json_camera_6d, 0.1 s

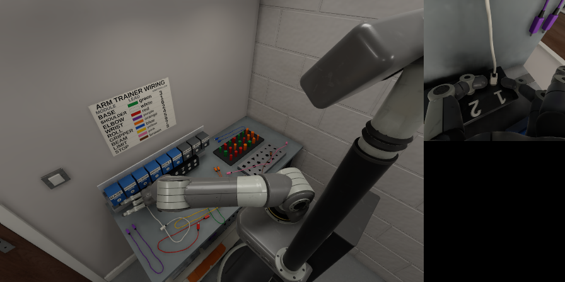R -399 353 1154, -61 49 62, -66 12 -75, 26, tips 0 -26 158, 30 124 158, 0 24 160, -30 118 163. Base. Camera 1084, -2 -74 -67
{"arm": {"position": [-0.399, 0.353, 1.154], "rotation": [0.440, 0.863, -0.249, -0.656, 0.120, -0.745], "gripper": 0.026, "thumb": [0.000, -0.026, 0.158], "index": [0.030, 0.124, 0.158], "middle": [0.000, 0.024, 0.160], "ring": [-0.030, 0.118, 0.163]}, "base": [0.000, 0.000, 0.000]}

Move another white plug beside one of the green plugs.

{"arm": {"position": [-0.391, 0.353, 1.146], "rotation": [0.440, 0.863, -0.249, -0.656, 0.120, -0.745], "gripper": 0.026, "thumb": [0.000, -0.027, 0.158], "index": [0.030, 0.125, 0.158], "middle": [0.000, 0.024, 0.160], "ring": [-0.030, 0.125, 0.156]}, "base": [0.000, 0.000, 0.000]}
